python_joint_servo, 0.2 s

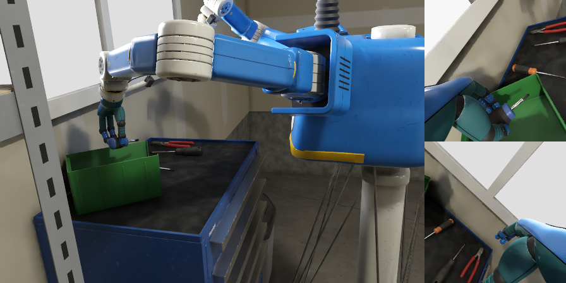R joints 85 61 -44 121 -103 103 -107, 498 -111 319, 0 0 -100, 100 0 0, 96, tips 15 -12 123, 21 106 124, 4 106 125. L joints 91 81 -88 105 96 -53 17, 584 252 163, -13 6 -99, -89 44 14, 27, tips 15 -26 124, 20 -68 125, 4 -68 125. Torso joints 688. Camera -3 1090 461, 33 -89 -31, -94 -33 -7
right.servo_j([1.491, 1.069, -0.759, 2.117, -1.802, 1.806, -1.866])
right.gripper.move(0.096)
right.move_thumb(0.015, -0.012, 0.123)
right.move_index(0.021, 0.106, 0.124)
right.move_middle(0.004, 0.106, 0.125)
left.servo_j([1.580, 1.421, -1.529, 1.827, 1.677, -0.931, 0.296])
left.gripper.move(0.027)
left.move_thumb(0.015, -0.026, 0.124)
left.move_index(0.020, -0.068, 0.125)
left.move_middle(0.004, -0.068, 0.125)
torso.move(0.688)

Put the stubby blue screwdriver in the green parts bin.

left.servo_j([1.531, 1.378, -1.479, 1.626, 1.865, -0.991, -0.108])
left.gripper.move(0.012)
left.move_thumb(0.019, -0.060, 0.110)
left.move_index(0.020, -0.044, 0.116)
left.move_middle(0.005, -0.056, 0.120)
